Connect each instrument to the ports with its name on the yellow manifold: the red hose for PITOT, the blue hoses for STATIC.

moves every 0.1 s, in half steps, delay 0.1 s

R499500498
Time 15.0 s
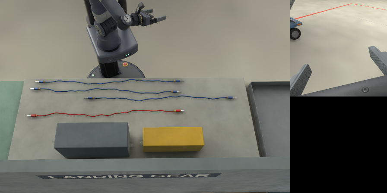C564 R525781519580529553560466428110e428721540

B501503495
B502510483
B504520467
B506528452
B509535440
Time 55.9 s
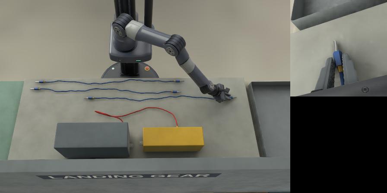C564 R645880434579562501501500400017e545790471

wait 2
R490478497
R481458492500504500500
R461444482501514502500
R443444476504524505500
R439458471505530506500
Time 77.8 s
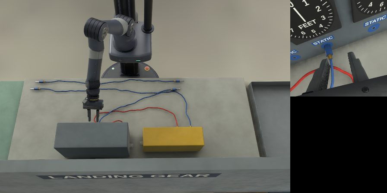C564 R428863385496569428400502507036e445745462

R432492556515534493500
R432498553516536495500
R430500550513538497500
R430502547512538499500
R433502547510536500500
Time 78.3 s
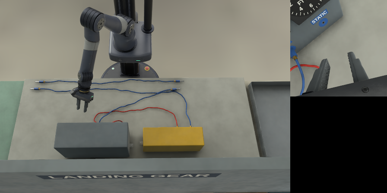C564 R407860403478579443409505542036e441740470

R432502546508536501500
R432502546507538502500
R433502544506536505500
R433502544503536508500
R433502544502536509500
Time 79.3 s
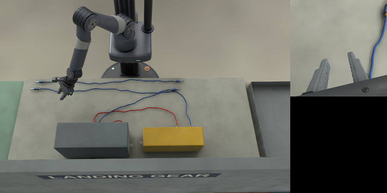C564 R371862427444579477456495590036e431743473

R438504544495532516500
R441506541495530516500
R438508544492530516500
R436508545492528516500
R438512544493524513500
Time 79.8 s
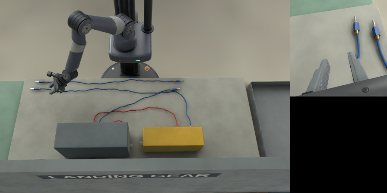C564 R354864438429570491484496599036e424749472

R444514539495520509500
R458514530498514507500
R472512522498508504500
R486506511498504501500
R495500506
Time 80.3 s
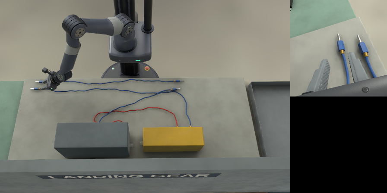C564 R340868447423564501501500600036e416756473

hold
hold
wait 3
R502498499
hold
hold
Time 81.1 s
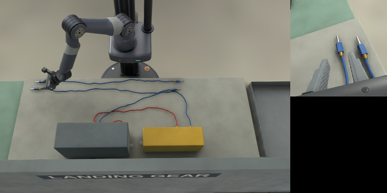C564 R340868448423564501502500600036e415756473

hold
R488508501
R472518504
R458528505
R454534503
R461538502
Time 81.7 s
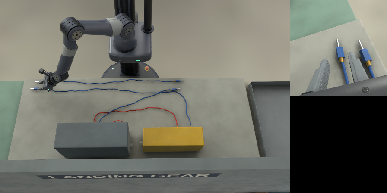C564 R334872448423564501502500600036e411761473

R473532501
R482526504
R491518502
R497508500
hold
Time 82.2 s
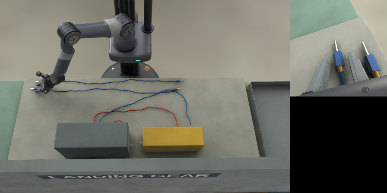C564 R327880449423564501502500600036e406769472

hold
R503498500500500500464
hold
hold
hold
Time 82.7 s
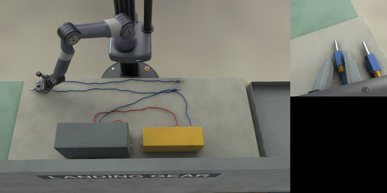C564 R327880448423564501502500600019e406770472

R501500502
hold
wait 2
R508480497
R517458489498496501500
R536442475502488499500
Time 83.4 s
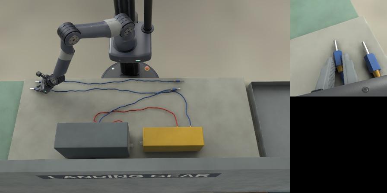C564 R327880448423564501502500600016e406769472

R556444464504478492500
R565454457506472488500
R564470458506468485500
R561484461506466485500
R557488463506466485500
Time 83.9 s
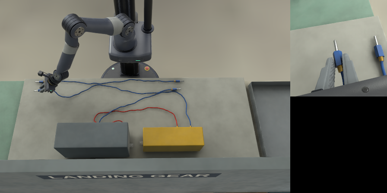C564 R341867438429569488481497598016e416754474

R557492463506464485500
R557494463503464488500
R559496462501464489500
R559496462501464489500
R557498463501464492500
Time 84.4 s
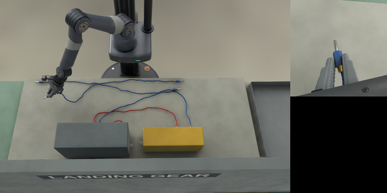C564 R356865428445578470449497586016e422748475

R557496463499464493500
R557498466498464494500
R557498466496464495500
R556498464495464496500
R556498464492464499500
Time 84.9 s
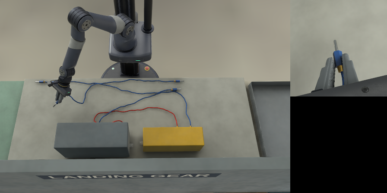C564 R372864417463580454423501564016e425745475

R555498463490464500500
R555498463490466500500
R553498464491466502500
R552500462490466503500
R551502461487468503500
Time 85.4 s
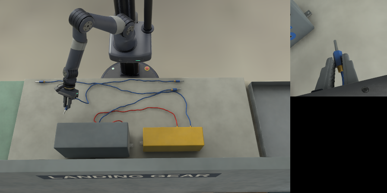C564 R387864407480576438407504536016e427746473

R549504459485470504500
R550506454485468507500
R546510449488472507500
R539518446489478506500
R528522451492484503500
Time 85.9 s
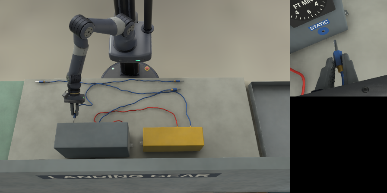C564 R399866396495568427400502509016e427751467

R513520465494490502500
R504514476
R503506490
R502502499
hold
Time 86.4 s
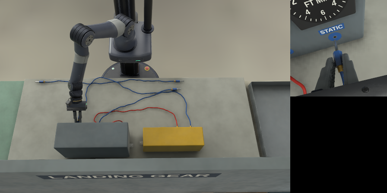C564 R404871385501564423400500499016e426758461

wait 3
R500496503
hold
R500498503
hold
hold
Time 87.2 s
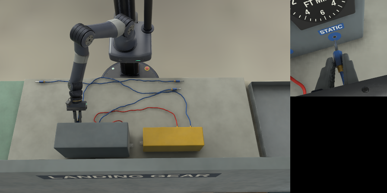C564 R404871385501564423400500499016e426758461

R499502498500498500500
R499506496
R501506494
R502506493
R501504494
R499500493497500500500
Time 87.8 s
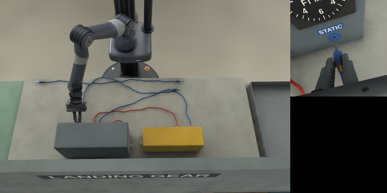C564 R403872384502564423400500498016e426760460

R500498490
R502498486
R501498482
R500498477
R500498474
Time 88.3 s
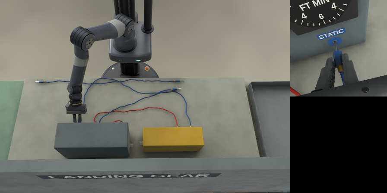C564 R403872381502563423400500498016e426761458

R502498473
R501498469
R500498467498500501500
R501498462
R500498464
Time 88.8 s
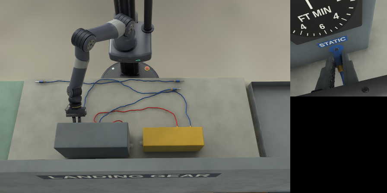C564 R403872376502564424400500498016e427763456

R500498467
R501498462
R501498459
R501498459
hold
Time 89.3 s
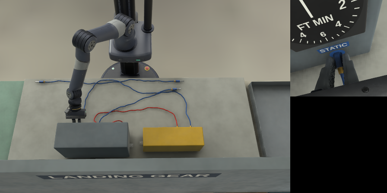C564 R404873373501566425400500498017e428764455

hold
R499496470
R500496477
R501496484
R501496492
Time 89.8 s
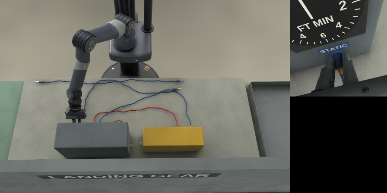C564 R404873373501566425400500498016e428764455

R500496497
R500496503
R501496504
hold
hold
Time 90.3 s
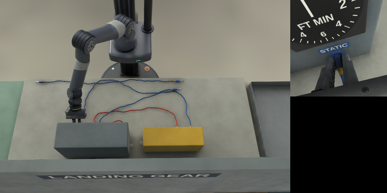C564 R404873373501564423400500498016e428763455

R501496504500498500520
hold
R501496504497500500500
hold
hold
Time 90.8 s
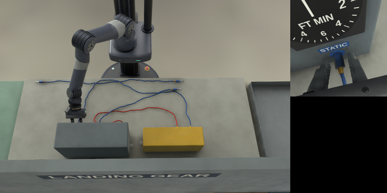C564 R404872374502564423400500498036e428763456

hold
R501492507
R502476519500502500500
R511460534502502499500
R531450552504500499500
